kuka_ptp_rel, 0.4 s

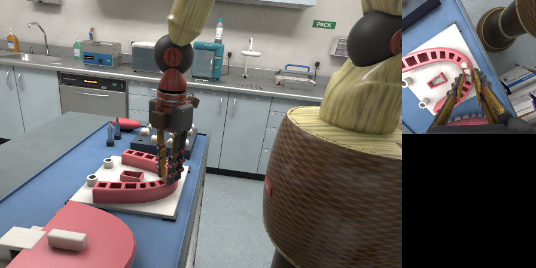R joints -3 13 42 106 0 19 -53, 463 23 73, 0 0 -100, -84 55 0, 25. Torso joints 348. Base. Camera 415 565 404, -4 -92 -38, -100 0 10

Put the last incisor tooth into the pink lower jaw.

PTP_REL {A1 0.39, A2 -2.19, A3 -0.99, A4 1.27, A5 0.56, A6 1.78, A7 -1.17}
